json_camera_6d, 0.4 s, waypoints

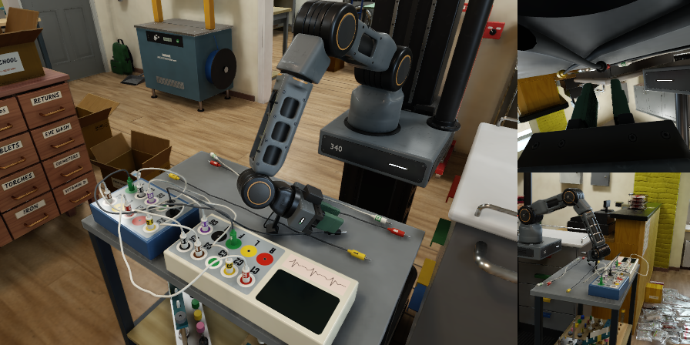R 160 102 756, 88 38 28, -4 -54 84, 22. Base. Camera 1372, 1 -85 -53
{"arm": {"position": [0.160, 0.102, 0.756], "rotation": [-0.470, 0.754, 0.459, -0.040, -0.538, 0.842], "gripper": 0.022}, "base": [0.000, 0.000, 0.000]}

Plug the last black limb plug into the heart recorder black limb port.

{"arm": {"position": [0.159, 0.117, 0.769], "rotation": [-0.473, 0.755, 0.454, -0.040, -0.533, 0.845], "gripper": 0.022}, "base": [0.000, 0.000, 0.000]}
